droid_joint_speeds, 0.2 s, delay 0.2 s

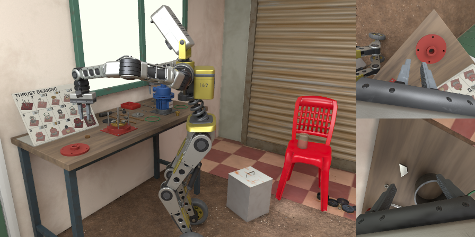R joints 86 88 -100 61 -87 75 58, 324 -683 82, 1 -8 -100, -99 -10 0, 94. L joints 116 50 -123 83 -72 80 -63, 501 330 182, 0 0 -100, 100 0 0, 24. Torso joints 402. Base. Camera -69 1580 591, 9 -95 -31, -100 -9 0

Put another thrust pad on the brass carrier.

[-0.04, -0.05, -0.02, -0.09, 0.04, -0.02, 0.00, 0.14, 0.00, 0.00, 0.00, 0.00, 0.00, 0.00, 0.00, 0.78, 0.000, 0.000, 0.000, 0.00]
